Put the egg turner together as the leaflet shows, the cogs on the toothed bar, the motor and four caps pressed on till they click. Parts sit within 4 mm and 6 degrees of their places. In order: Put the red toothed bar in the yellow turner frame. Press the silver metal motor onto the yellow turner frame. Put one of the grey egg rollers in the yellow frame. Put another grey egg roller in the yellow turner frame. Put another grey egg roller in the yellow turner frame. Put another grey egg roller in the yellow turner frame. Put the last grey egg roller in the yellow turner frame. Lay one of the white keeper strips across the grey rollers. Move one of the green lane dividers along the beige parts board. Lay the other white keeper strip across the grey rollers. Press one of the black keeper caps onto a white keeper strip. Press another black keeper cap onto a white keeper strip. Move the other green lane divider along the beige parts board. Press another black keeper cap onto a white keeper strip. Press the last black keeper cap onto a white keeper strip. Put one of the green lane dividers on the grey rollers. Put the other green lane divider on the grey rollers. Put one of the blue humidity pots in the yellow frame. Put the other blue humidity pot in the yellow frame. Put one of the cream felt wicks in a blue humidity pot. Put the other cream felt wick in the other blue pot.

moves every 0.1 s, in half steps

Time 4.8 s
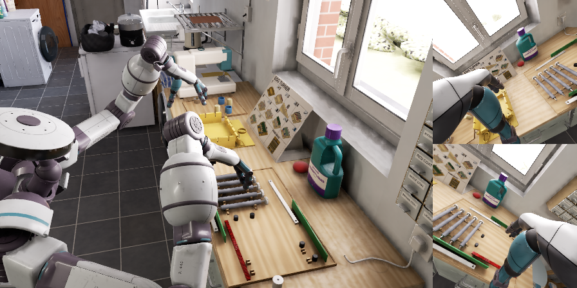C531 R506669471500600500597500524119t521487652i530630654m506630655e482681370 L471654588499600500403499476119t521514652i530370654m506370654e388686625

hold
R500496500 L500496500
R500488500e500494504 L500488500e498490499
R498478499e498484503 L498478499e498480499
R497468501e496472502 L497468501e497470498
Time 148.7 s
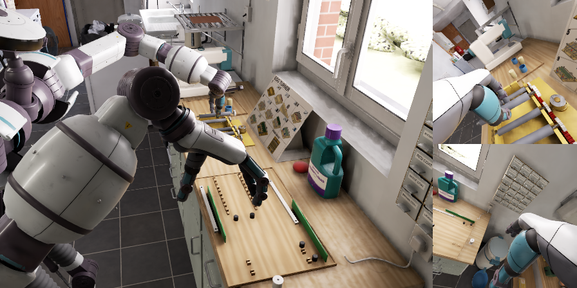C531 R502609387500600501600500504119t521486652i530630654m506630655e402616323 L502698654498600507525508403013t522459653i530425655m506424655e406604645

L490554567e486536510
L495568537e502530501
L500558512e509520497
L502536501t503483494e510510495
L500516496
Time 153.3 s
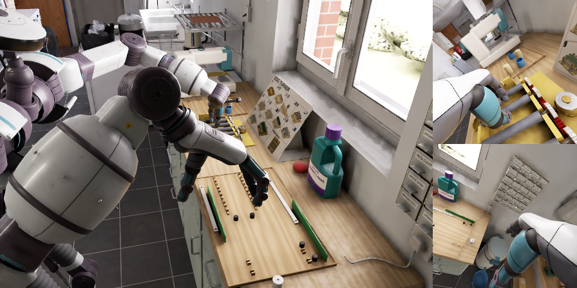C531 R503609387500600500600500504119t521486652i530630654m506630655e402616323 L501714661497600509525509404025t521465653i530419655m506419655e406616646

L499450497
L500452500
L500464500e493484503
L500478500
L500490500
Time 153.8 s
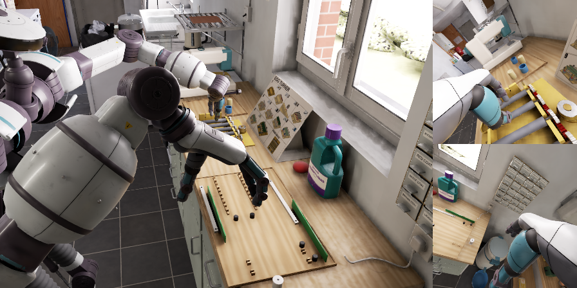C531 R503609387500600500600500504119t521486652i530630654m506630655e402616323 L501705661497600509525509404025t521465653i530419655m506419655e403612647

hold
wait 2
Lt500502500i499498500m500501499
Lt500512502i498486502m500510493
Lt500529503i496469502m501525471
Lt500539500i493460499m502526451
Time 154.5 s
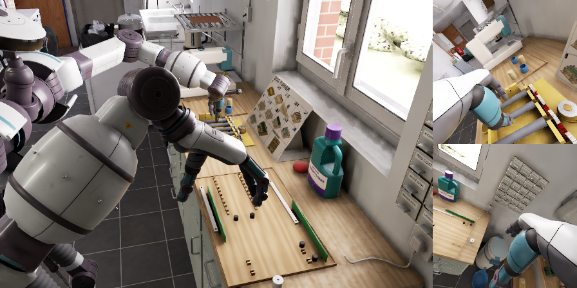C531 R503609387500600500600500504119t521486652i530630654m506630655e402616323 L501704661497600509525509404039t521477655i528404657m506432644e403612647

Lt500536497i493467496m502514455
Lt501523496m501501471
Lm500499487
Lt500503499m500500494
Li500499500
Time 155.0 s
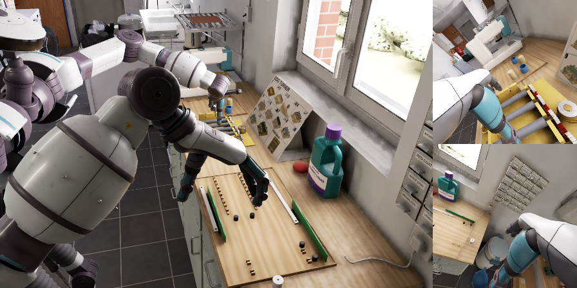C531 R503609387500600500600500504119t521486652i530630654m506630655e402616323 L501704661497600509525509404085t522514652i521371653m508446594e403612647

hold
hold
hold
L500490500t500492501i500503501
L502478494t500488501i500506502
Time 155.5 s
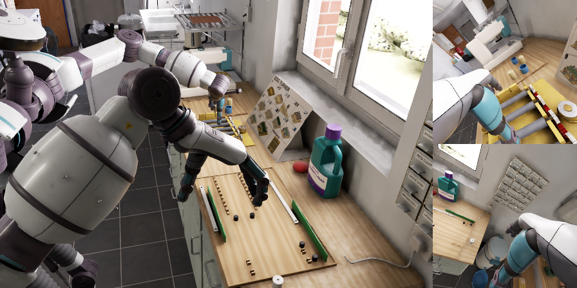C531 R503609387500600500600500504119t521486652i530630654m506630655e402616323 L501703661497600509525509404079t522509653i521372653m508446593e403612647

L512472474498508499500t500487501i500509502
L521476449497516501500t500489500i500511501
L531488422499524502500t500489500i500511500e522488488
L539500406499528502500t500489500i500510500e532490483
L545510398497530501500t500490496i500510500e540492478
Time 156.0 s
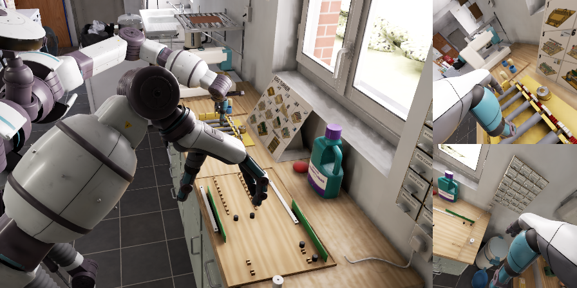C531 R502609387500600500600500504119t521486652i530630654m506630655e402616323 L508700644498600508507508401052t522490653i521389655m508446593e407609645

L543512399497530501500t501489489i500510497e540498478
L543508399498532499500t502489483i500510492e538498477
L542510398497532501500t502493485i502509486e541498474
L542510398497532501500t501494491i503509484e542498472
L542510398497530501500t501493496i503508488e543498471
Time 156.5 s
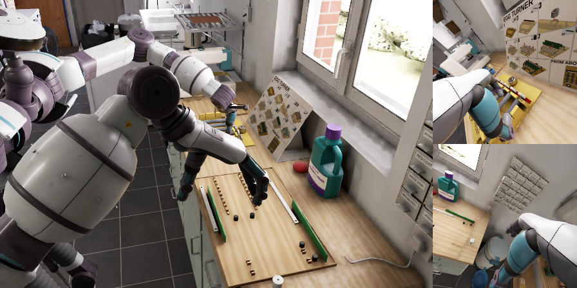C531 R502609387500600500600500504119t521486652i530630654m506630655e402616323 L519702618499600507479506403028t524475634i524407638m508446593e418609638

L542514398497530501500t500491498i502509494e544502469
L543510399497532501500t500491499i501509499e542500468
L542510398497532501500t500495500i501511500e544500464
L541508400498530499500t500496500i500505500e543500463
L542510398497530498500e545502460
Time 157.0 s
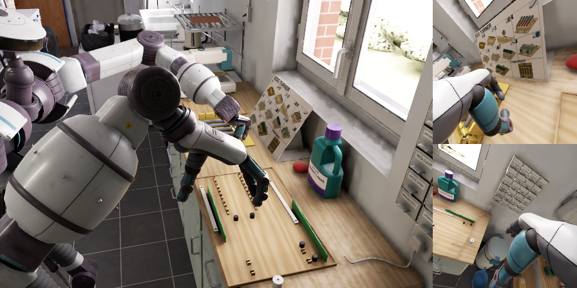C531 R503609387500600500600500504119t521486652i530630654m506630655e402616323 L531705591500600505453505412012t524465633i526419635m508446593e430609629

L542510398496530500500t500502499i500502499m500500499e543502459
L542512398497532501500t500504500i500501500e544504457
L543510399497532501500t500500501i500502500e543506456
L542512401497532501500t500497501e542508453
L542508401498530499500t500496500e540506452
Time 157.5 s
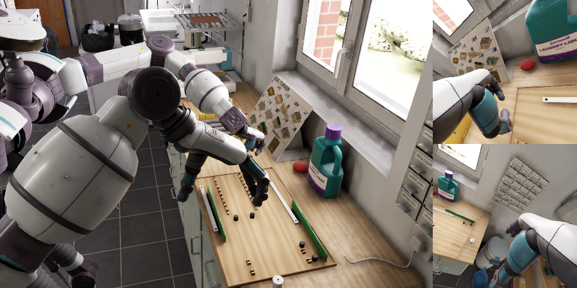C531 R503609387500600500600500504119t521486652i530630654m506630655e402616323 L542708565500600503430502429011t524465634i526421635m508446592e442610617

L541508400497530498500t500498499i500502500e540506449
L541512400496530500500t501495497i501506498m500500497e538510448
L543508399497532501500t500498500i500500501m500500501e537510446
L543512399498532499500t500498500i500501500m500499500e540512442
L543512399497530498500t499501501i499497501m500500502e537514443
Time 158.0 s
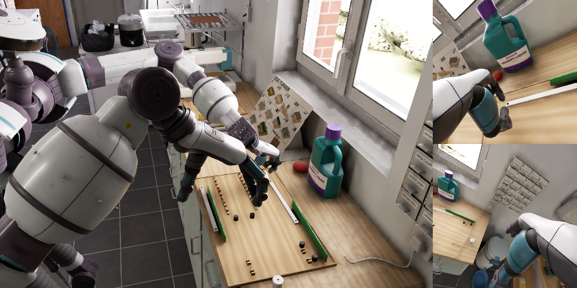C531 R503609387500600500600500504119t521486652i530630654m506630655e402616323 L553711539500600502413501451006t524461633i526423635m508446592e453612602

L541510403497530498500e532514442
L536510414498528499500m500500501e527514446
L528516430498522499500i500499500e522516455
L517524459497512501500
L511520483498506499500
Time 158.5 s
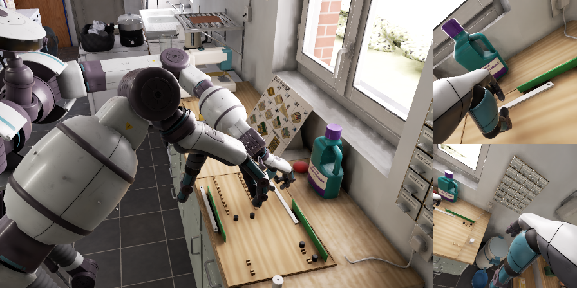C531 R503609387500600500600500504119t521486652i530630654m506630655e402616323 L560715521499600500405499468008t524462633i526421635m508446593e460616589

L504514498
hold
hold
hold
hold
